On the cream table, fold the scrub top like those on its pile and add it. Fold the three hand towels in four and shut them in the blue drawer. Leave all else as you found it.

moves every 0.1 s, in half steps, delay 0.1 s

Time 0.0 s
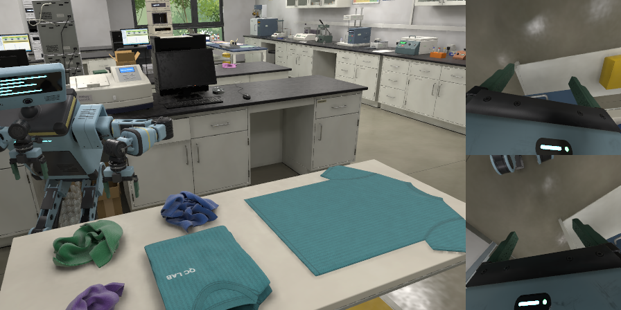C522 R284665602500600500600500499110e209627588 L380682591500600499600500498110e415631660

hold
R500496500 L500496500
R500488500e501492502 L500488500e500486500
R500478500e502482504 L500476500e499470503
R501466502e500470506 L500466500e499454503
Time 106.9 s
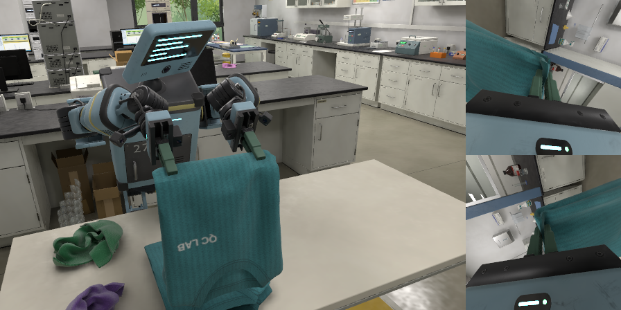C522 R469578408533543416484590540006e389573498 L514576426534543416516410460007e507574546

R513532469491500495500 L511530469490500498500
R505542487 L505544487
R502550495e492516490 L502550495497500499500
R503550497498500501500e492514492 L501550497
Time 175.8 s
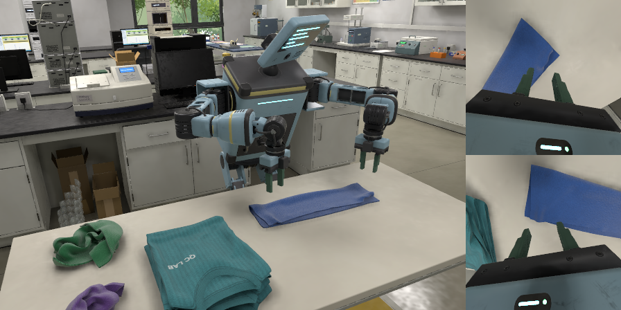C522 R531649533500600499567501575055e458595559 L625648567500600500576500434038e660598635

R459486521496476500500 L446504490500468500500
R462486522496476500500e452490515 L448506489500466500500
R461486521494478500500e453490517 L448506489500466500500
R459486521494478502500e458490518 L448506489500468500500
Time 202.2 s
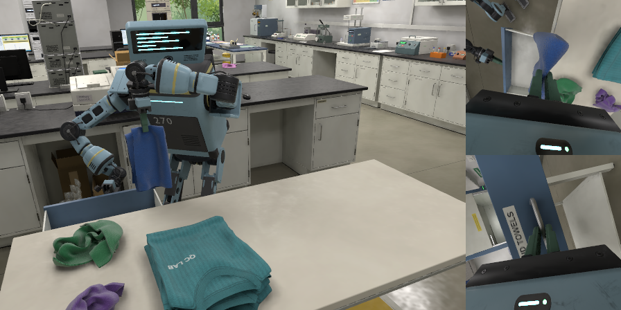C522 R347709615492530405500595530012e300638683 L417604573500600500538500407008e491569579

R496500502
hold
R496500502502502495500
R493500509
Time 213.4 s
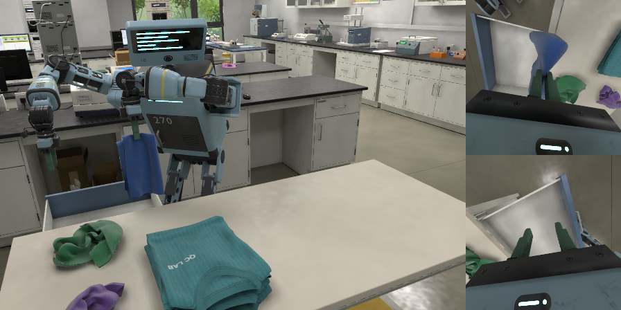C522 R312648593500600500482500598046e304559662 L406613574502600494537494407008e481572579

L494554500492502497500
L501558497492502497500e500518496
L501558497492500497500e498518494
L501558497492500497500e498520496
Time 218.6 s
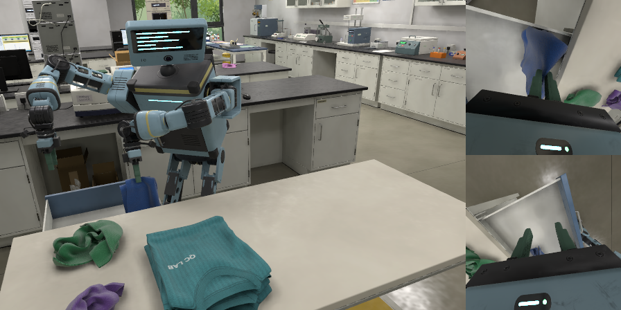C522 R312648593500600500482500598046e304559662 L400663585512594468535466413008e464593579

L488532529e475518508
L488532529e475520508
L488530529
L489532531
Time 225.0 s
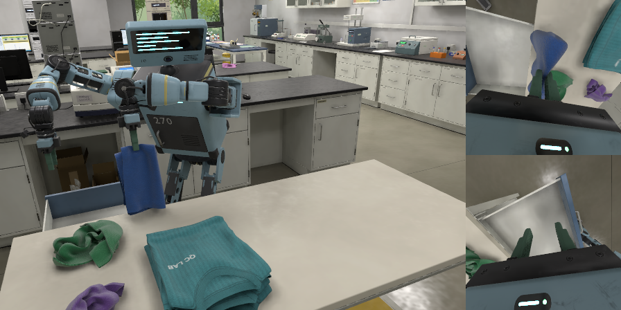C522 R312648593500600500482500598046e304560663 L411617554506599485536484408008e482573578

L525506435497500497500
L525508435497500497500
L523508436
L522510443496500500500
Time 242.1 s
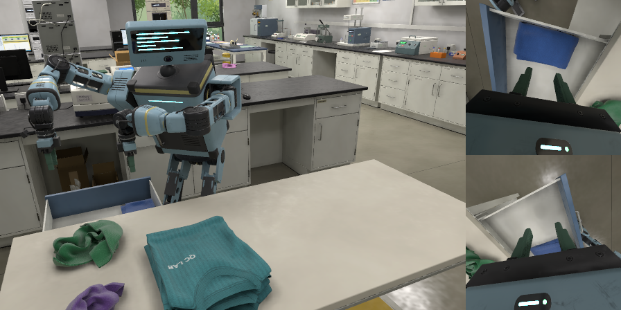C522 R312648593500600500482500598046e304559662 L390656601500600500537500407045e464599579

R482486508498510501500
R476482510496514502500
R470478512496516502500
R466474516496518502500
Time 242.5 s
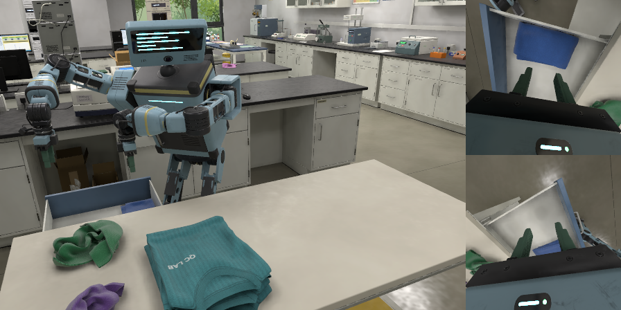C522 R308645595498600499489501599046e303558666 L390656601500600500537500407045e464599579

R463472520496522502500
R460470523494524500500
R457468527494528500500
R455466532493530499500
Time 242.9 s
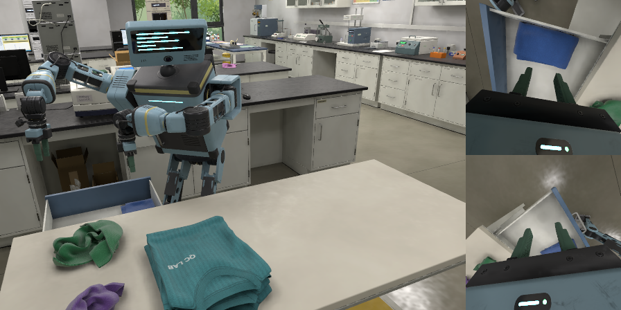C522 R301639599497600495505505600046e301557674 L390656601500600500537500407045e464599579

R454466534493532499500
R457468537492536497500e480510562
R459470541491536495500
R461474542491536493500
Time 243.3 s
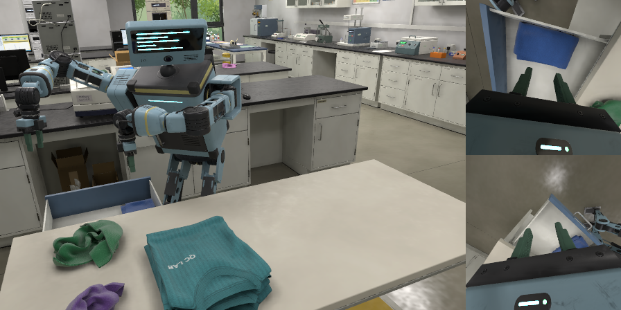C522 R291632607497599490530510595046e297557687 L390656601500600500537500407045e464599579

R464478543492538492500
R467480542492538490500
R471486540491538489500
R475492539491536489500
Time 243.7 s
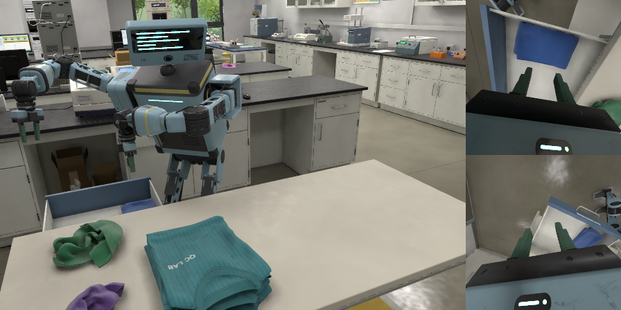C522 R283627616499599484556514582046e294562701 L390656601500600500537500407045e464599579

R478496535493532488500
R483502531493530488500
R487508527493530488500
R494512522495528487500
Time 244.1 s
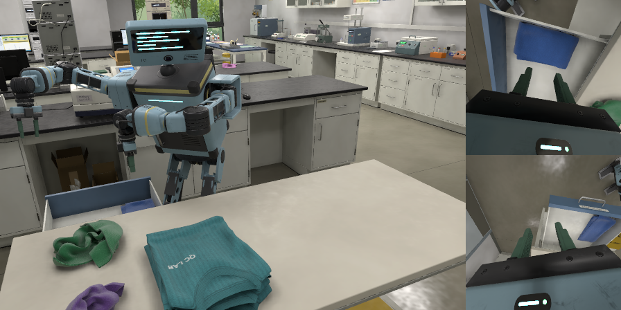C522 R279626624503597477576513564046e292572712 L390656601500600500537500407045e464599579

R499518518498524484500e495546519
R502524516499520483500e496546517
R507528512502518484500e495548509
R514530507505516485500e494550502
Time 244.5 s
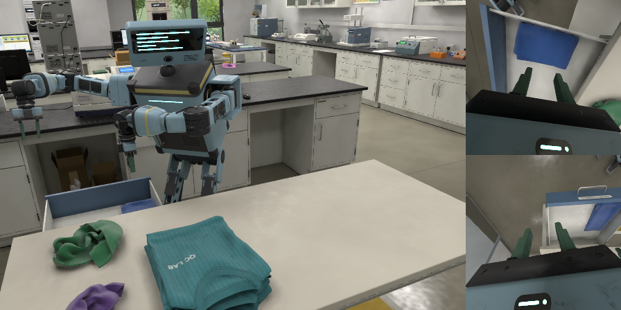C522 R279630628509596473587505548046e290584718 L390656601500600500537500407045e464599579

R519534503506514484500e494550496
R524530495505512485500
R530530488507508486500e494550481
R534524482507506486500e494550470
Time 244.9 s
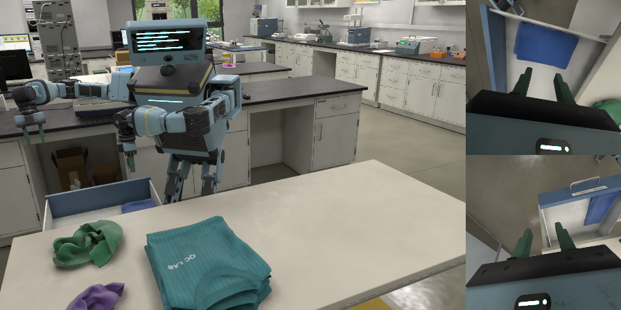C522 R283637628518595475592493539046e289593717 L390656601500600500537500407045e464599579

R536520477506504489500e496542469
R539518473507502491500e496532465
R542512470508500492500e497524460
R541506468508500494500e497520451
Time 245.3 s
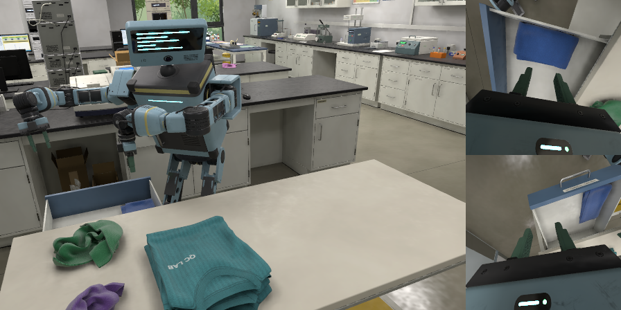C522 R291641623525594479592483535046e288603710 L390656601500600500537500407045e464599579

R542502470507498497500e499518455
R541498468506498500500e500512452
R541496468508498503500e500506448
R539492469509496505500e501500450
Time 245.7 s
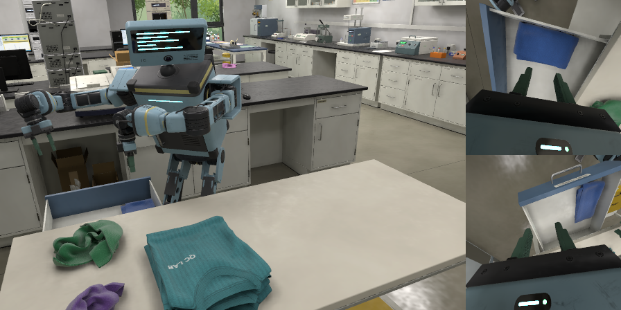C522 R299642617528595484591479535046e288606700 L390656601500600500537500407045e464599579

R536488472509496505500e502494452
R534486473507496506500e502488454
R531484474506498508500e504486453
R528482478506498510500e505486459
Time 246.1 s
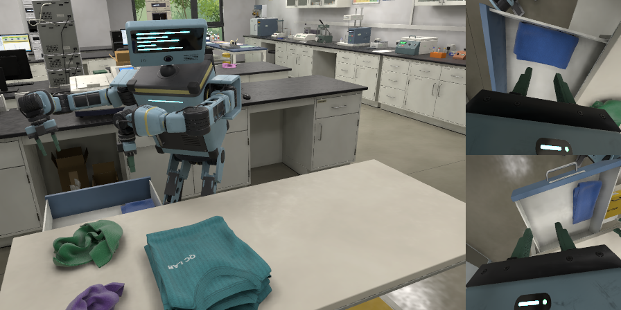C522 R308640609524597491591481536046e288605689 L390656601500600500537500407045e464599579

R526482479506498510500e505482461
R523482482505498511500e505478465
R519480483505498511500e506478467
R516482487505498511500e507480469
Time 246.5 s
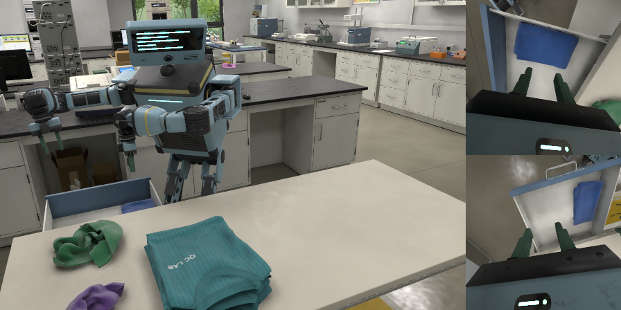C522 R313636605516599496592487537046e289601680 L390656601500600500537500407045e464599579

R514482488502500510500e506480474
R511484489502500510500e505480481
R509484490502500510500e506480478
R508484492502500510500e506482482
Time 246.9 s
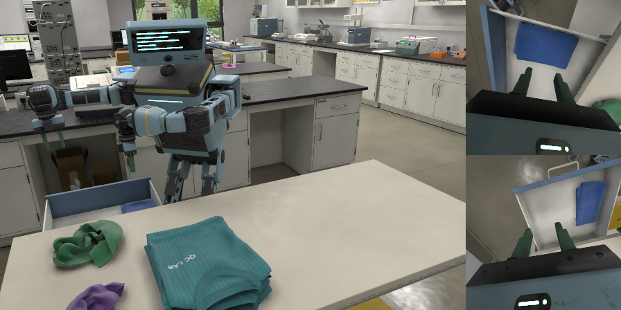C522 R316632602508600499593493537046e290597675 L390656601500600500537500407045e464599579

R507488495501500508500e505488485
R504490494500500506500e504486490
R503494497502500504500
R501492497
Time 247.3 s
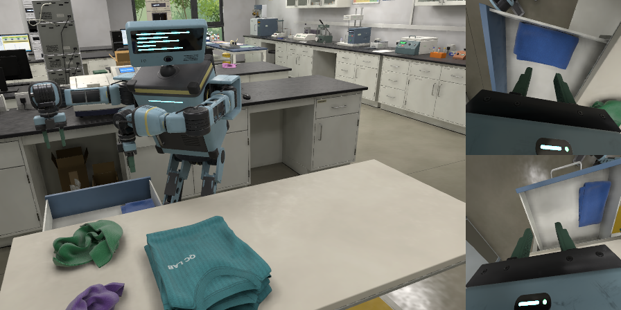C522 R317629600501600500593499537046e291594671 L390656601500600500537500407045e464599579

R502500499501500502500
hold
hold
hold
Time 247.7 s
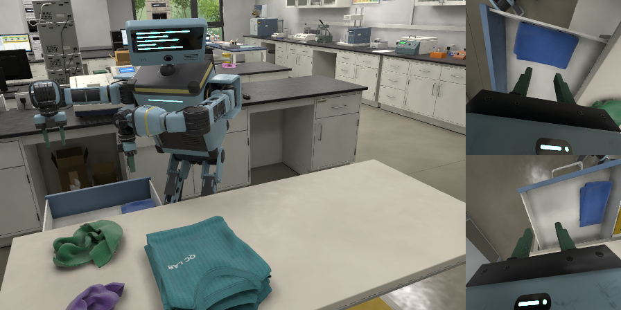C522 R318628600500600500593500537046e292593670 L390656601500600500537500407045e464599579

B502502502
B507507507
B513514513
B519520518
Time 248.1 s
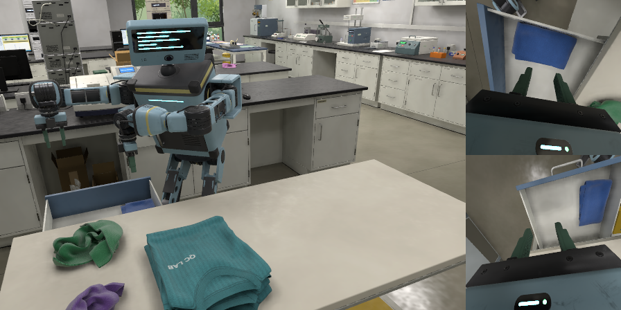C522 R319628598500600500593500538046e293593668 L391655599500600500538500408045e466599578

B525525522
B529529526
B531533529
B533535532
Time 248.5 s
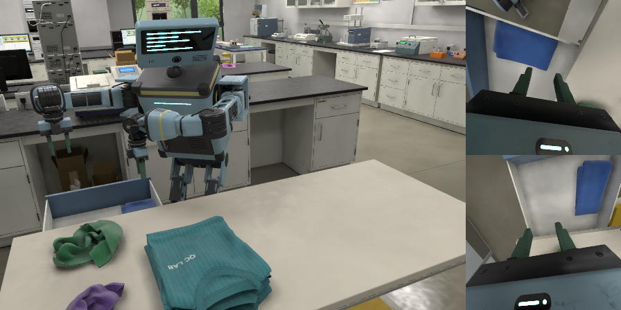C522 R335628574500600500589500545046e301593646 L407656581500600500545500411045e480599567

B534536533
B533535532
B532534530
B530531528
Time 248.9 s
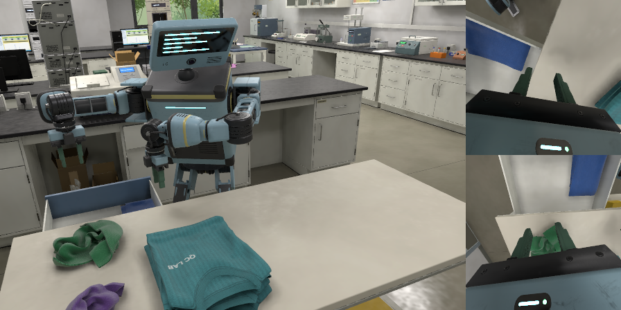C522 R357628546500600500585500553046e317593614 L429656560500600500554500416045e502599554

B526527524
B521522520
R497500503 B516517515
B510510510
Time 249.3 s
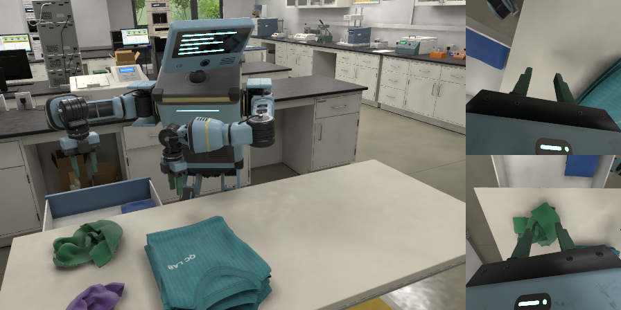C522 R376628527500600500581500559046e331593591 L446656546500600500559500419045e521599544

hold
hold
hold
hold
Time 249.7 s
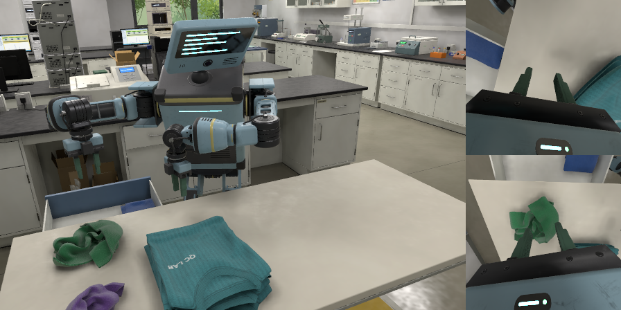C522 R378628525500600500580500560046e335593586 L448656545500600500560500420045e525599543

hold
hold
hold
hold
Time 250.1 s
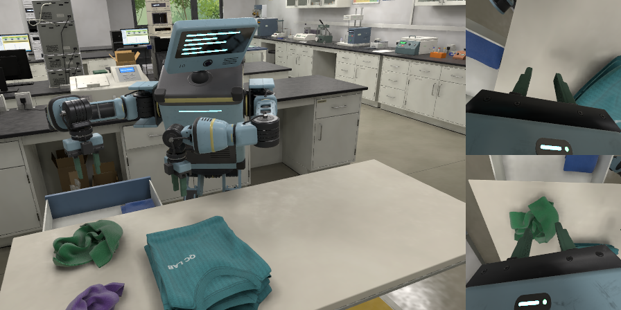C522 R378628525500600500580500560046e335593586 L448656544500600500560500420045e525599543

R484518498504508490497
R470536495509516481500
R461544495511518478500
R463542494510518476500
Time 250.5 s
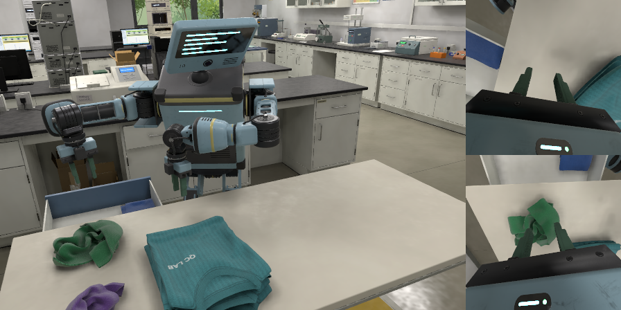C522 R374633525509600504584490554043e333595588 L448656544500600500560500420045e525599543

R463542494510518476500
R462542492511518478500
R462542492511518478500
R462542492511520478500
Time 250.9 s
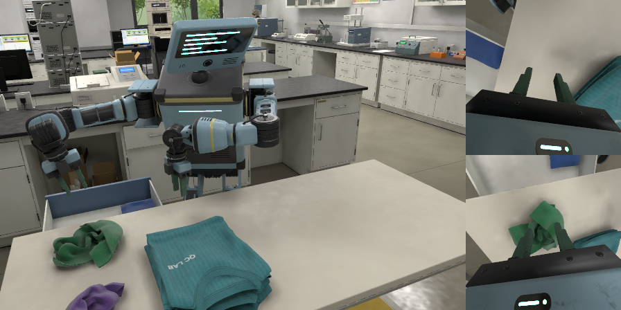C522 R366642523527596509587472540043e331600592 L448656545500600500560500420045e525599543

R465542493511518478500
R465540493510518476500
R464540491510518476500
R466542492509518479500
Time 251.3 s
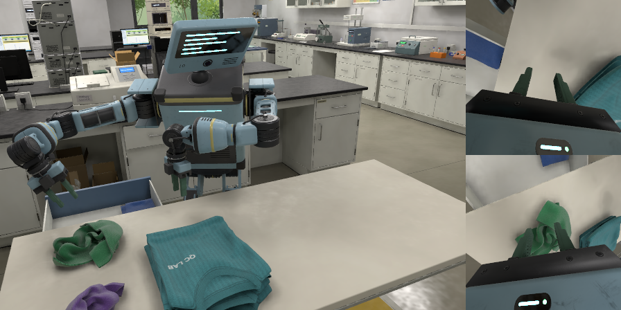C522 R358651522545589511585454525043e331604593 L448656544500600500560500420045e525599543

R482544494506518478500
R500546496505516476500
R507548497503514477500
R509548496503516477500e506524498
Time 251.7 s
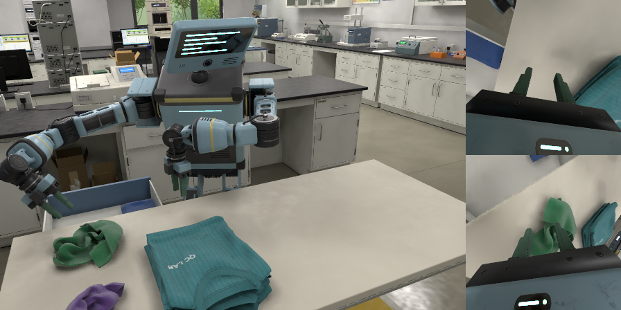C522 R355661521561579509578439512043e332609592 L448656545500600500560500420045e525599543

R507548497503516475500
R507544497502514478500
R504528498501508487500
hold
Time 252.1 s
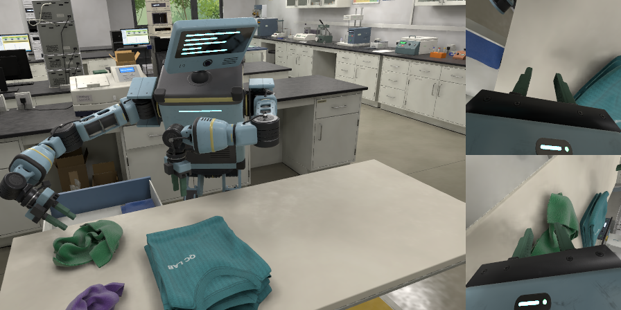C522 R357671520574568503567426503043e334616592 L448656544500600500560500420045e525599543

R500500500
hold
R504502500
R521512504
R541522509
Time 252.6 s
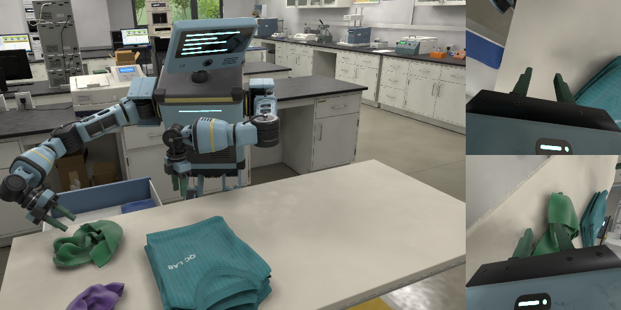C522 R357672520574567503567426503043e334617592 L448656544500600500560500420045e525599543

R548516511
R547506509
R546500507
R544502508
